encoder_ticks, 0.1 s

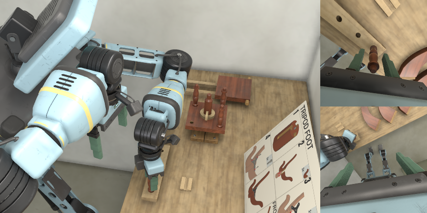R joints 146 21 -83 107 -58 98 -90, 363 -39 359, 0 0 -100, 0 -100 0, 110. L joints 104 31 -89 118 78 -90 129, 402 94 66, 0 0 -100, 68 -73 0, 46. Torso joints 412. Base. Camera 745 -603 1018, -31 70 -64, 91 40 0
3712,2282,1106,3261,1392,3161,1026,110,3230,2403,1032,3390,2938,1025,3520,46,412,0,0,2048

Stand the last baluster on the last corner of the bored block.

3712,2282,1106,3261,1392,3161,1026,110,3229,2407,1034,3394,2937,1029,3520,6,412,0,0,2048
